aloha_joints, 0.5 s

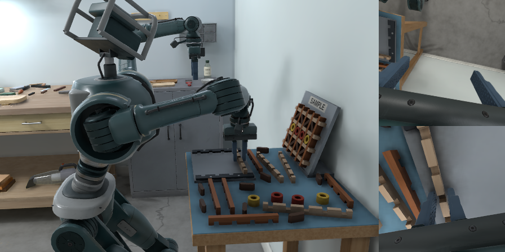R joints 104 0 -109 81 107 -75 -14, 442 65 28, 0 0 -100, -100 0 0, 21. L joints 14 129 6 108 133 -98 18, 307 394 281, 0 0 -100, 0 100 0, 110. Torso joints 326. Base. Camera 235 -1035 491, 3 96 -29, 100 -4 -3
[0.252, 2.244, 0.111, 1.878, 2.322, -1.704, 0.312, 1.00, 1.816, 0.007, -1.895, 1.414, 1.873, -1.302, -0.246, 0.19, 0.326, 0.000, 0.000, 0.000]

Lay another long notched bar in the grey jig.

[0.251, 2.245, 0.112, 1.878, 2.322, -1.703, 0.312, 1.00, 1.862, 0.019, -1.849, 1.394, 1.898, -1.362, -0.266, 0.19, 0.326, 0.000, 0.000, 0.000]
